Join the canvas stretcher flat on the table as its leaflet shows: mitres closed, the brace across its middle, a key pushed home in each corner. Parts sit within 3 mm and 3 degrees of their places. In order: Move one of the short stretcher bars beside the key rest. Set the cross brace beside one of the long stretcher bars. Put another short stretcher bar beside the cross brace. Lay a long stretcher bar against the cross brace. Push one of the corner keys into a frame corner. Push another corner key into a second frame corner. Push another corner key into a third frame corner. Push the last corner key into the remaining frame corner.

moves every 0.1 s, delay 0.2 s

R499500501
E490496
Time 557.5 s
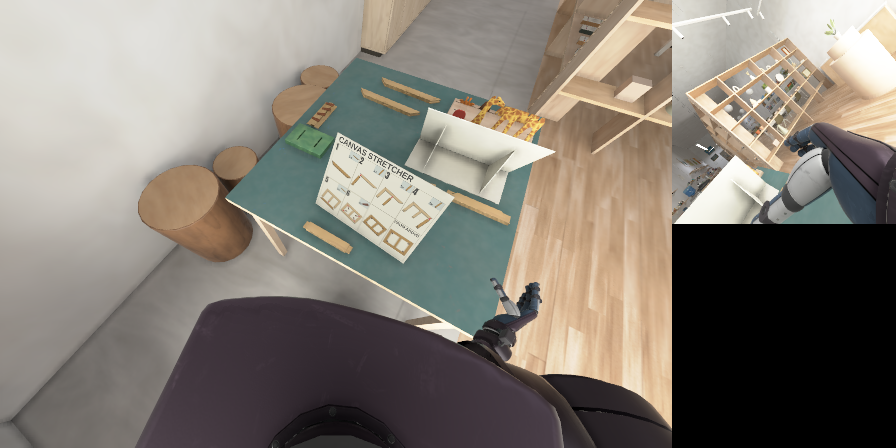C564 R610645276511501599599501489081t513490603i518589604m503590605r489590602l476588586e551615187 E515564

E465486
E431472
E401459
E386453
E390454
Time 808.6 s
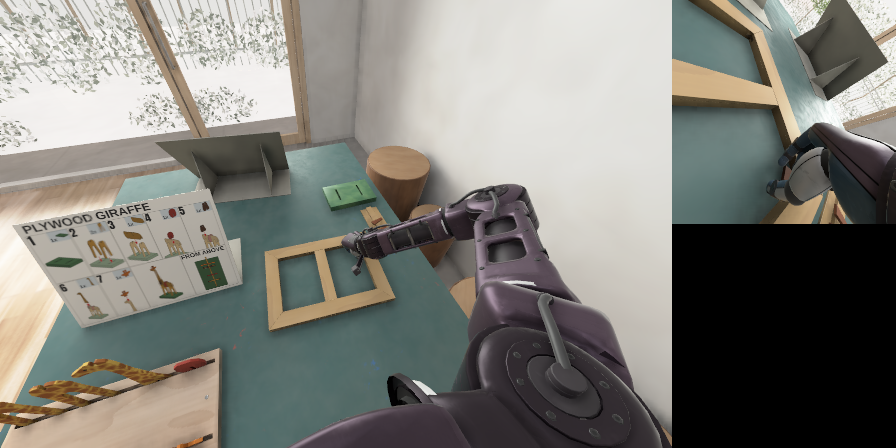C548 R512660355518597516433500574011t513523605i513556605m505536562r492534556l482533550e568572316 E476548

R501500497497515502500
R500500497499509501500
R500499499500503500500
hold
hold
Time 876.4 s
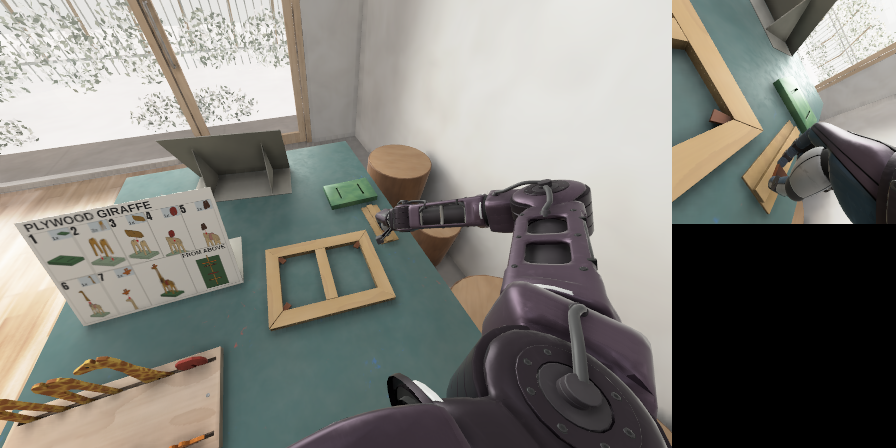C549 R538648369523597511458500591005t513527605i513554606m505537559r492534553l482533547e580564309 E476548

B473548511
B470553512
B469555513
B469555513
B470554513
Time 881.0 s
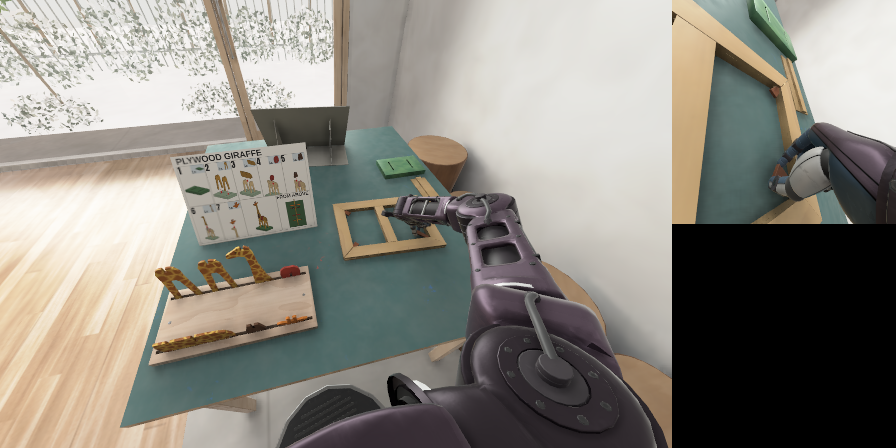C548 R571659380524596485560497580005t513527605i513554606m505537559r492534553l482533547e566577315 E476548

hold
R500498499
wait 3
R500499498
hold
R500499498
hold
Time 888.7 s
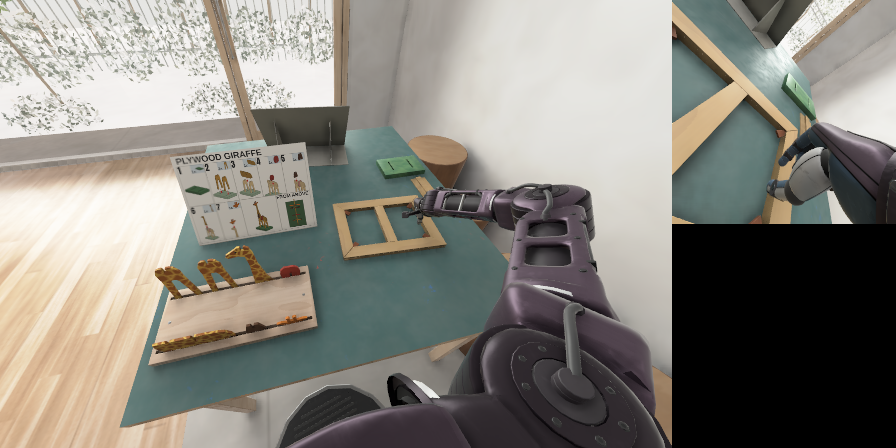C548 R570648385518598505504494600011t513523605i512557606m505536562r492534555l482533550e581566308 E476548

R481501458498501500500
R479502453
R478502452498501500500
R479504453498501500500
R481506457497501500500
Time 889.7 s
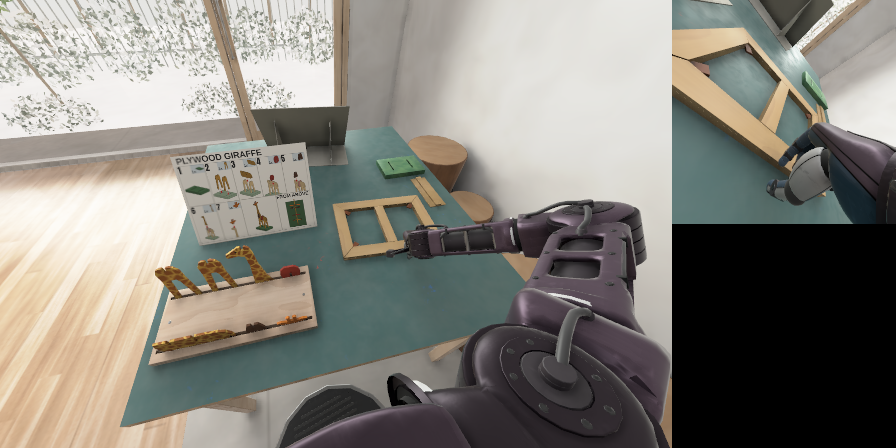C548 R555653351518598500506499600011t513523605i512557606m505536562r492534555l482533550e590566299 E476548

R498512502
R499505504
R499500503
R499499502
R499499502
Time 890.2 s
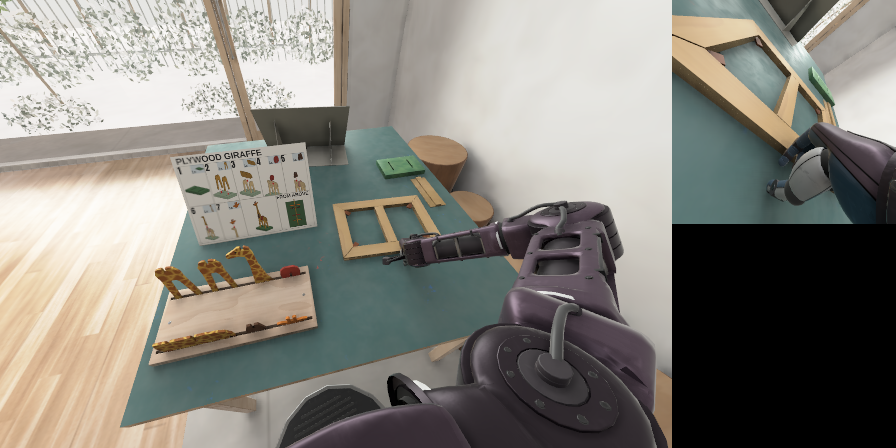C548 R554659350517599499507500600011t513523605i512557606m505536562r492534555l482533550e587569302 E476548

R499499502
hold
hold
hold
R499500500
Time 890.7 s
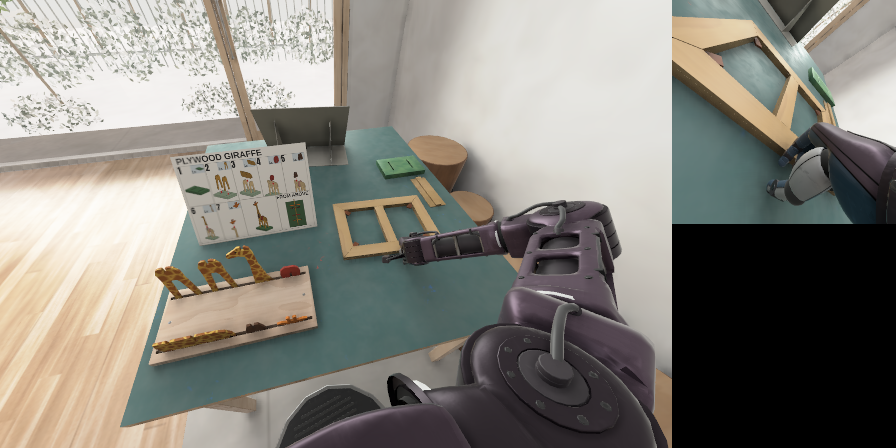C548 R554659351517599499507500600010t513523605i513556606m505536562r492534555l482533550e587569302 E476548

hold
Ri500501499
R499499500
R500494497
R500489495
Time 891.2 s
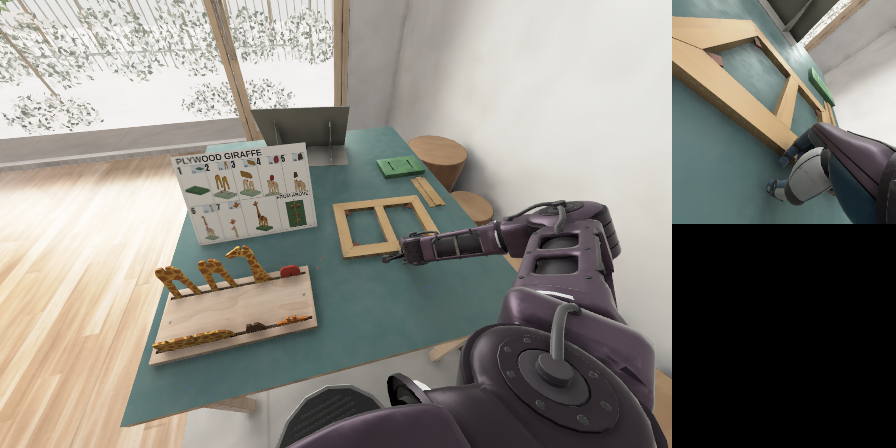C548 R554659351517599499507500600010t513523605i513555605m505536562r492534555l482533550e587569303 E476548

R500483495
R500481497i500500501
R500486499
hold
R499499500
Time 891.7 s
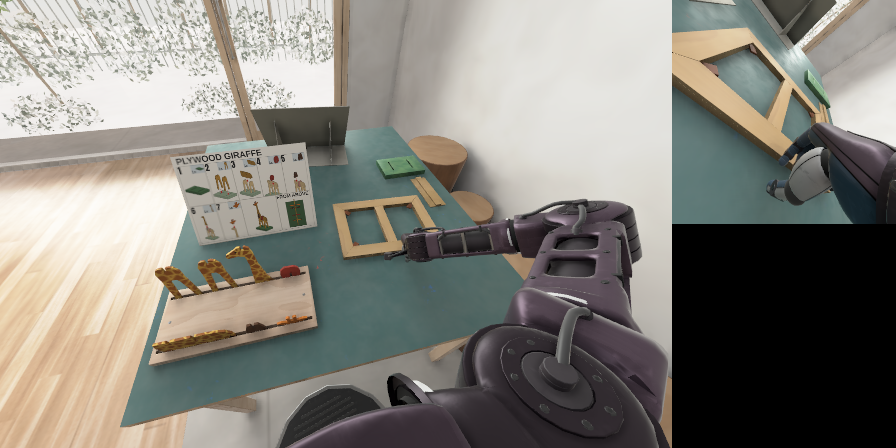C548 R554653350517599499507500600011t513523605i513557605m505536562r492534555l482533550e590566300 E476548

hold
hold
R490492511501500502500
R479486524501499504500
R469488535501499507500
R463495541501499508500e473504525
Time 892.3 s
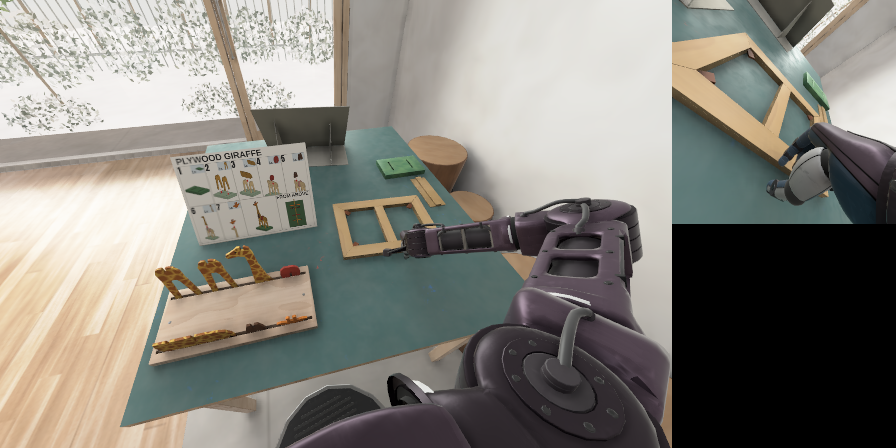C548 R552650353515599499507500600011t513523605i513557606m505536562r492534555l482533550e590566300 E476548

R461498544502500508500e468505527
R461499544502500508500e466504526
R462499543502499508500
R462499543502499508500
R465500540502500508500
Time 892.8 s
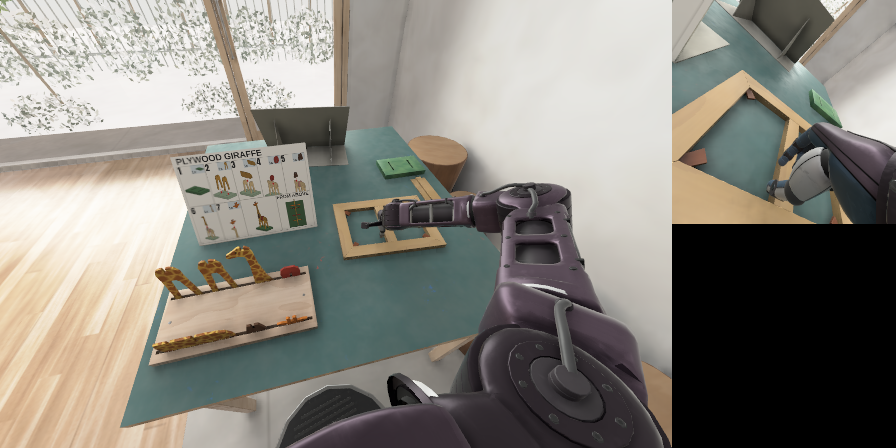C548 R534649373502600501506499600011t513523605i513557606m505536562r492534555l482533550e577567311 E476548

R467503537502500508500
R474508530502500506500
R479511523502500505500
R485515516502500504500
R490516510
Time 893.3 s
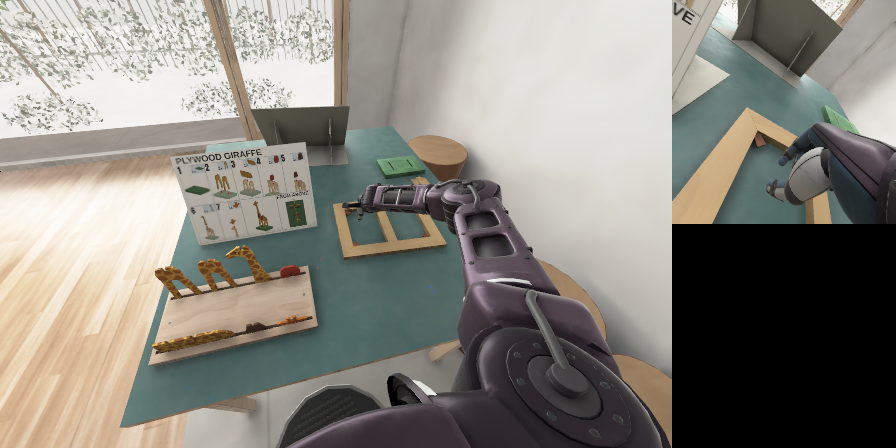C548 R518650392490599503505498600011t513523605i513557606m505536562r492534555l482533550e558573320 E476548

R493516506501500501500
R495514503
R497510501
hold
hold
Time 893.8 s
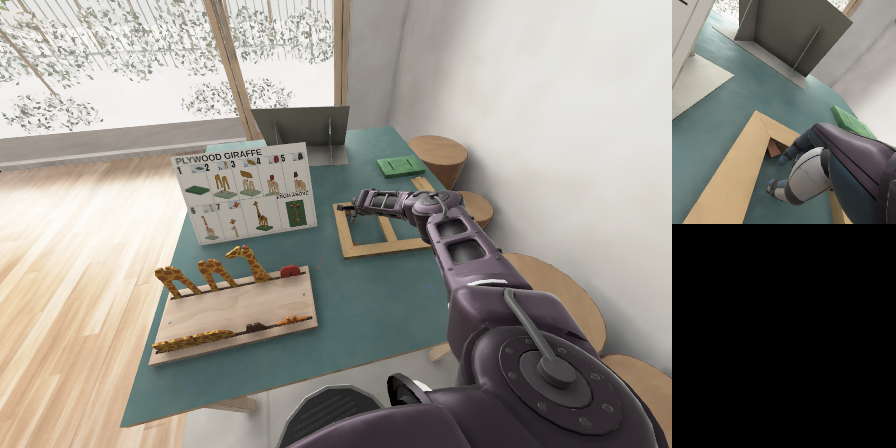C548 R513658396486599504505497600011t513523605i513557606m505536562r492534555l482533550e547580321 E476548

hold
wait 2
R499498499
R497498501
R496498501
R496499501
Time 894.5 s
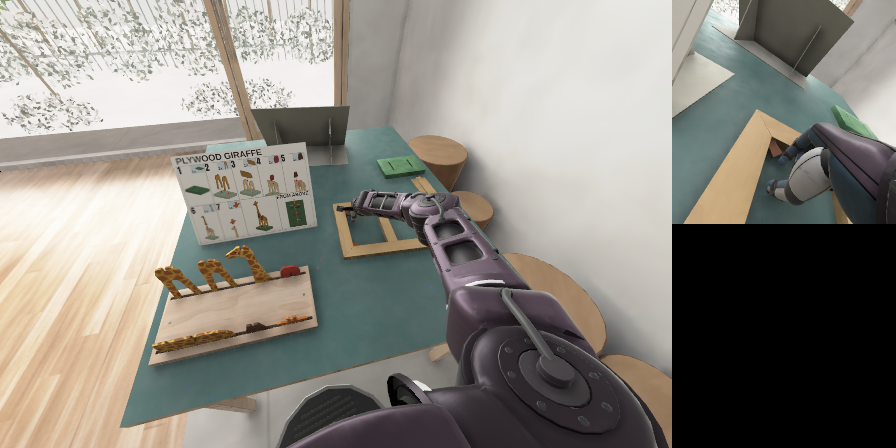C548 R513658396487599504505497600011t513523605i513557606m505536562r492534555l482533550e546581321 E476548

hold
hold
hold
hold
hold
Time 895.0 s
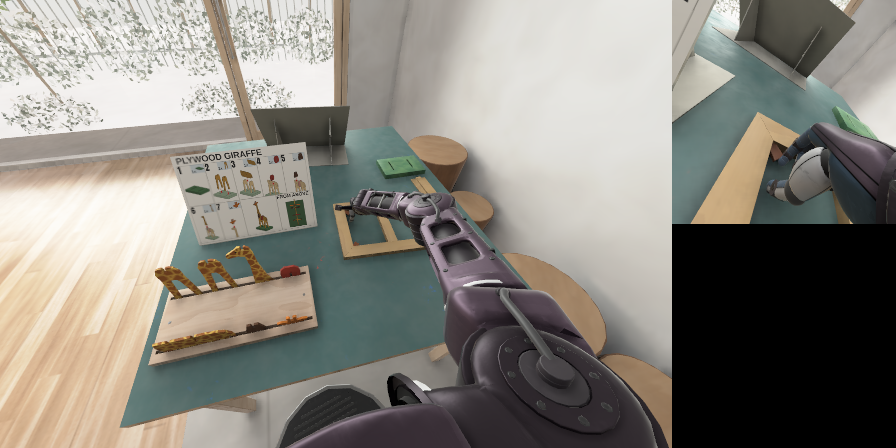C548 R512658397487599504505497600011t513523605i513557606m505536562r492534555l482533550e544581321 E476548

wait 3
R504496495e507493501
R507492493
R509485492
R507480493
R506477494
R504477495
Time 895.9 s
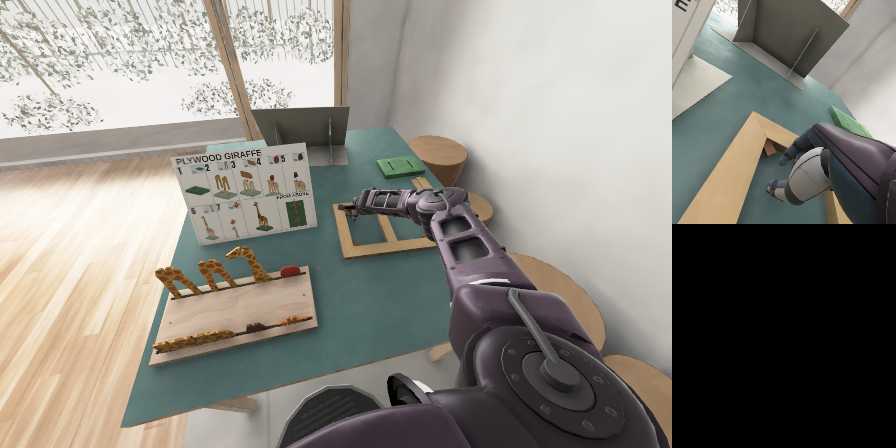C548 R515655395487599504505496600011t513523605i513557606m505536562r492534555l482533550e549578321 E476548

R503485496
R501493497
hold
hold
R514489497500501498500t500495500i500504500
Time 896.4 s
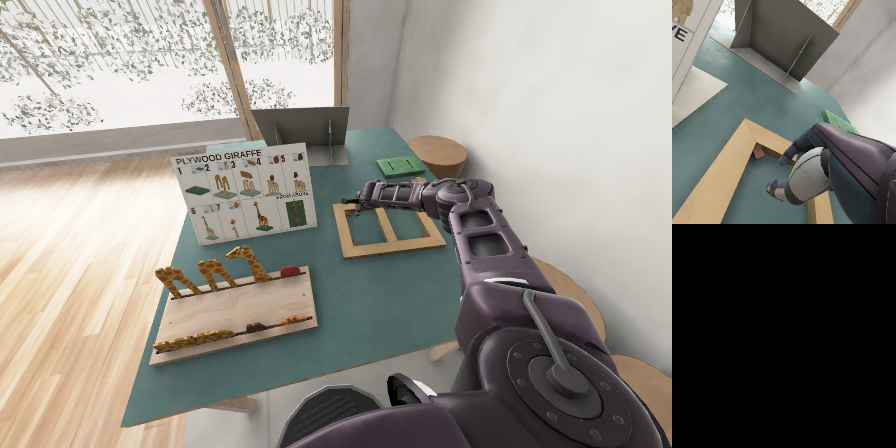C548 R516648394487599504505496600011t513523605i513557606m505536562r492534555l482533550e556573321 E476548

R529480494500502495500t500483500i500516500
R544480491500503493500t500472500i500527500
R552488489500503492500i500524499e531485489
R556493489500503491500t500484499
R556494489500503491500
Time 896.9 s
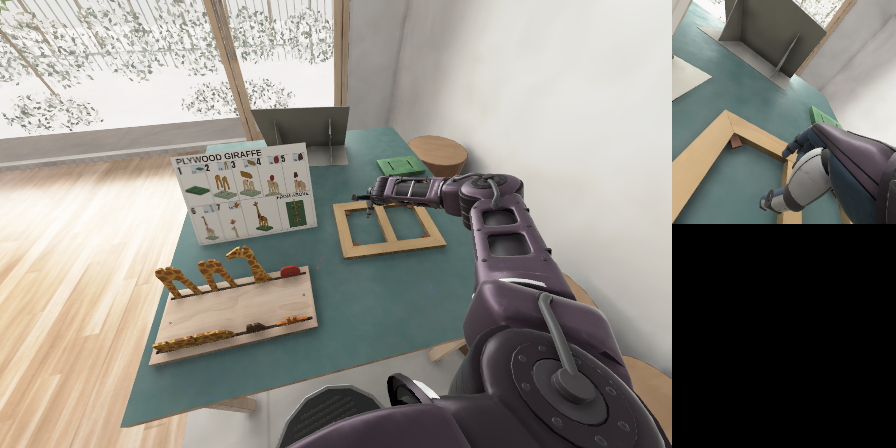C548 R529642392493600505508496600041t513503606i513577607m505536562r492534555l482533550e564569318 E476548

R555494489500504492500
R555494489500504492500
R555494489500503491500
R555495490500503491500
R555495490500503492500
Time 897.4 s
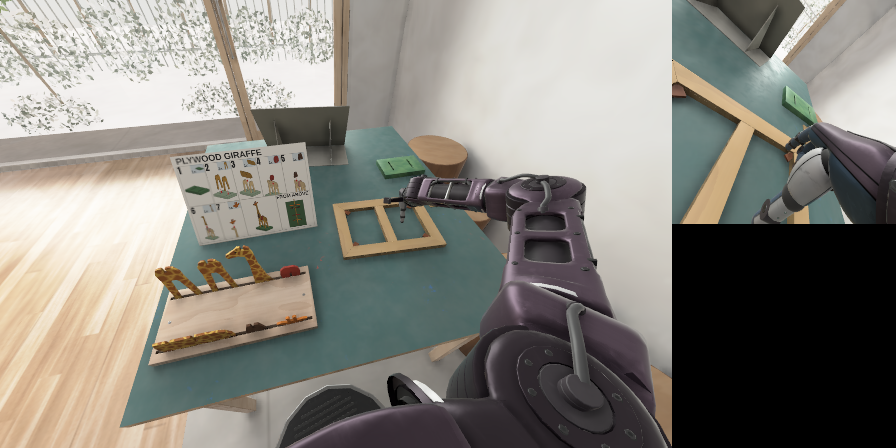C548 R557639387508600505513494599055t513493604i513585605m505536562r492534555l482533550e578564311 E476548

R555495490499504492500
R556495489499504491500
R554495489499503491500e512494489
R552495490500503492500e510494490
R546495492500503493500e508498491
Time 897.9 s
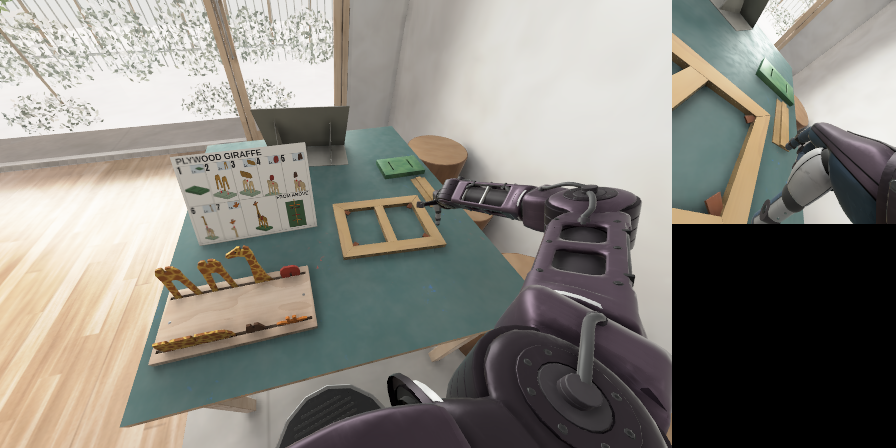C548 R585637383522597503518493598055t513493604i513585605m505536562r492534555l482533550e588562303 E476548

R530496494
hold
R501499499500500499500
hold
hold
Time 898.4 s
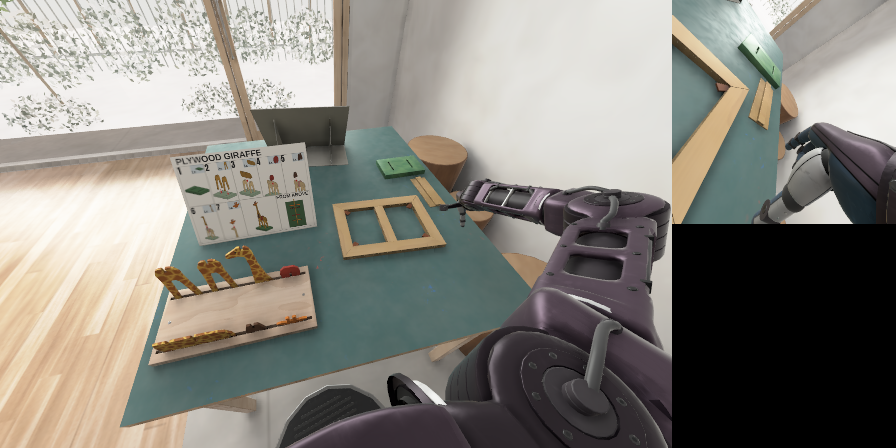C548 R601636380530595502520491598055t513493604i513585605m505536562r492534555l482533550e592561299 E476548

hold
hold
hold
hold
hold
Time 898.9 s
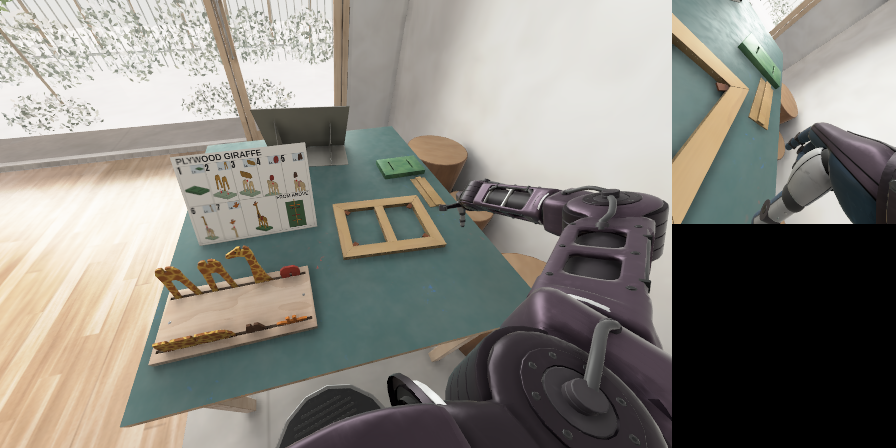C548 R602636380530595502520491598055t513493604i513585605m505536562r492534555l482533550e591561299 E476548

hold
hold
hold
hold
hold
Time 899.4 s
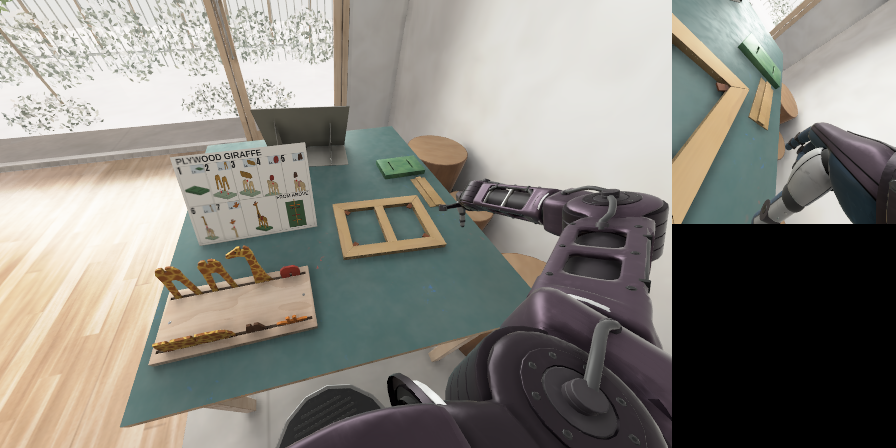C548 R601636380530595502520491598055t513493604i513585605m505536562r492534555l482533550e592561299 E476548

done
